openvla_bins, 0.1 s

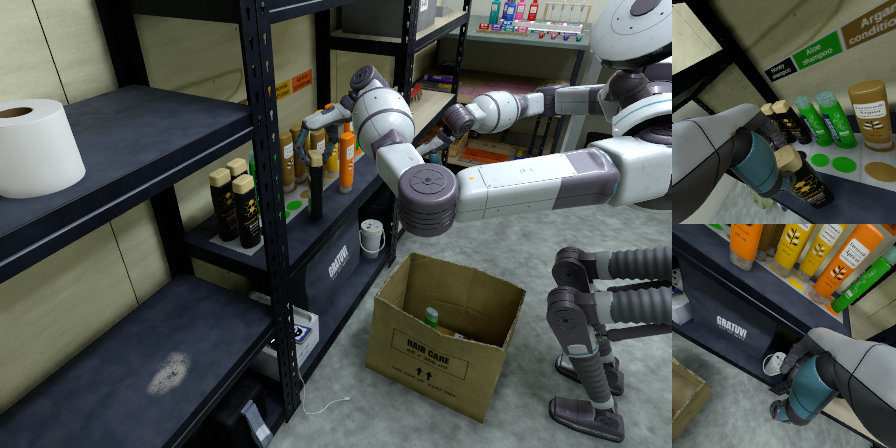R 336 -168 1623, 13 86 49, -87 -13 47, 51, tips 21 22 153, 30 93 155, 6 94 155. L -61 -194 1258, -16 85 51, 96 1 29, 31, tips 22 -31 153, 30 -83 154, 6 -83 154. Base. Camera 1339, 0 -83 -55

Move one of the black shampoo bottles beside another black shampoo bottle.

128 128 128 128 128 128 109 128 128 128 128 128 128 128 128 128 114 130 122 128 143 137 34 128 129 128 128 127 128 128 127 128 128 128 128
